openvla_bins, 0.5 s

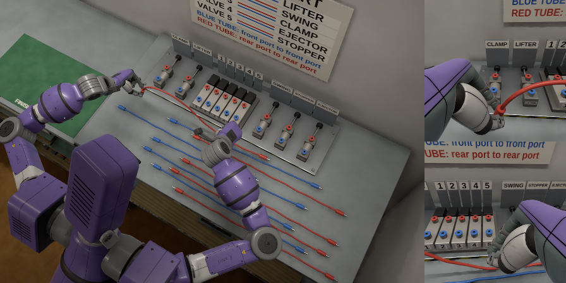R 29 -34 1506, -28 1 96, 78 -58 24, 0, tips 14 40 124, 18 51 125, 7 44 69, -10 41 61. L -255 -183 1589, 53 44 72, -19 90 -40, 2, tips 12 -34 125, 16 -57 126, 7 -45 63, -10 -44 56. Base. Camera 1482, -3 -44 -90

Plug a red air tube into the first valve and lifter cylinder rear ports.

149 136 137 91 161 101 33 127 119 129 126 139 129 128 127 132 128 127 132 117 119 151 151 82 161 0 128 128 128 128 128 128 128 128 128 128 128 128 128 128 128
